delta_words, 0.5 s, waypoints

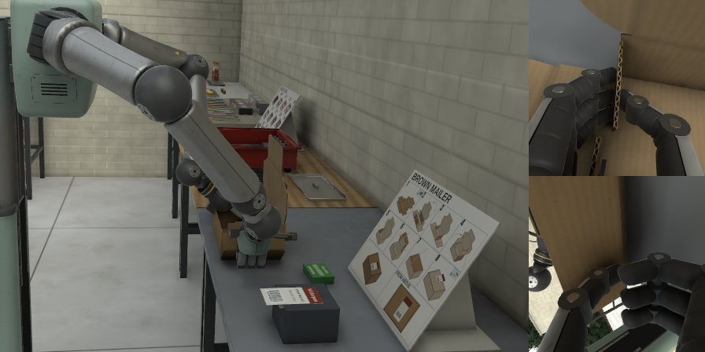R -12 538 1468, -14 53 84, 8 85 -52, 0, tips 0 0 146, 23 11 108, 0 11 109, -23 11 108. L -9 580 1793, 76 62 21, 27 0 -96, 0, tips 0 7 144, 23 -8 148, 0 -8 146, -23 -8 145. Base. Camera 1415, 1 24 97, 100 -5 0

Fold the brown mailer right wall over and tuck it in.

R left 10 up 26 away 60 tipaway 2t500500500i500500500m500500500r500500501 L left 1 down 9 tipaway 1 tipright 3t500474484i500518491m500515493r500514494 B500500500
